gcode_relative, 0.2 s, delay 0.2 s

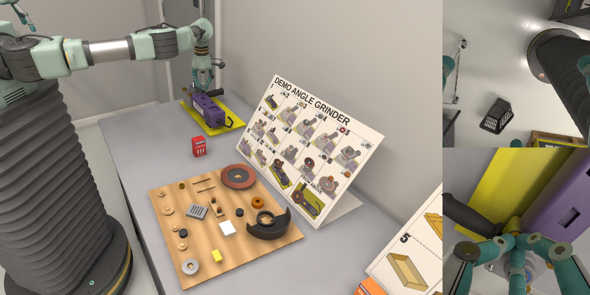R 551 -518 107, 1 0 -100, -80 60 -1, 1, tips 0 -10 147, 7 3 146, -6 5 146. L 390 227 338, 0 0 -100, 0 -100 0, 142, tips 0 82 147, 71 -41 147, -71 -41 147. Base. Camera -517 -955 663, 75 25 -61, 32 -95 0

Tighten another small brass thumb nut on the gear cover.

T1 G91 G1 X0.2 Y0.0 Z-0.2 A0.2 B-0.3 C-22.9 S5.7
T1 M100 (index) 0.9 1.8 -0.2
T1 M100 (middle) 1.3 -1.2 -1.2
T2 G91 G1 X0.1 Y0.3 Z-0.1
